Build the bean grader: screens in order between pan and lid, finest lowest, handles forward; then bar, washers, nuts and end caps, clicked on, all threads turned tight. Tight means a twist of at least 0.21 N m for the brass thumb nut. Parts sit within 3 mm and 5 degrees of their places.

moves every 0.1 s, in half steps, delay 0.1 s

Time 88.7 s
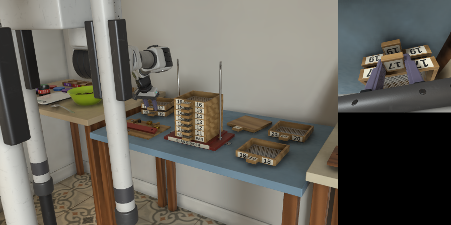C518 R472622658518591536410500543035e491544553

R528438465
R540424452500502500500e571442460
R547414441e574434450
R548414438e571438443
R550414438500502500500e567444438
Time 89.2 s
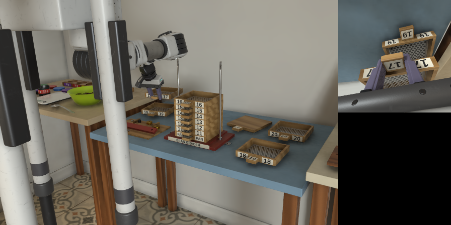C518 R480606648518591537410500544035e504533545

R549416436e560446436
R549416436500502500500e554444432
R549416436e547444430
R551416435500502500500e543450429
R550418433e539450425
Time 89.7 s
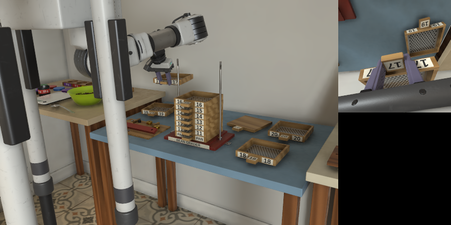C518 R494582630519591536411500545035e522516524

R550418433500502500500e533450425
R550418433500504500500e527452422
R550420431e525458421
R547422428500504500500e527478420
R545426424501504502500e527494420
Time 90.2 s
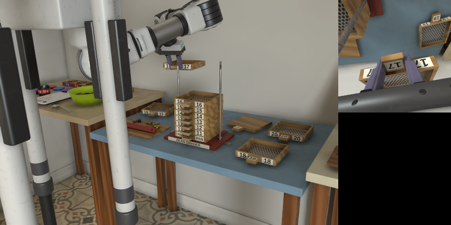C518 R506563613519591536412500547035e528506508

R546430420501506502500e523492415
R547440411500506500500e516482407
R540452403500508500500e518502407
R533476397500510500500e521528405
R526506395500510500500
